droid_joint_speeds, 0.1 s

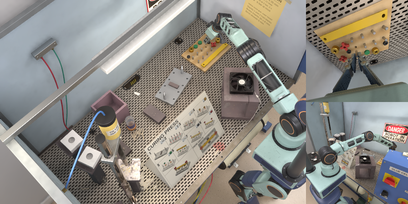R joints 14 73 -26 47 44 45 -41, 755 -289 83, 39 -3 -92, 8 100 0, 8. Torso joints 376. Base. Camera -116 819 1746, 42 -30 -86, -70 -71 -9

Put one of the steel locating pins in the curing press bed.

[-0.06, -0.11, 0.02, 0.14, -0.01, -0.03, -0.04, 1.00, 0.001, 0.000, 0.000, 0.00]
